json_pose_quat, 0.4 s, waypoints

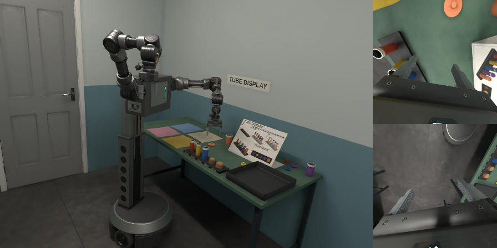R 385 -503 1371, 0 0 -100, 0 100 0, 110. L 493 267 962, 0 0 -100, 85 53 0, 88. Base. Camera 1148 -1592 1636, -42 86 -30, 89 46 7
{"right": {"position": [0.385, -0.503, 1.371], "rotation": [0.000, 0.000, 1.000, 0.001], "gripper": 0.110}, "left": {"position": [0.493, 0.267, 0.962], "rotation": [0.002, 0.485, 0.875, 0.000], "gripper": 0.088}, "base": [0.000, 0.000, 0.000]}

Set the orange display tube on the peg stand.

{"right": {"position": [0.385, -0.503, 1.372], "rotation": [0.000, 0.000, 1.000, 0.000]}, "left": {"position": [0.505, 0.426, 0.962], "rotation": [0.000, 0.387, 0.922, 0.003]}}
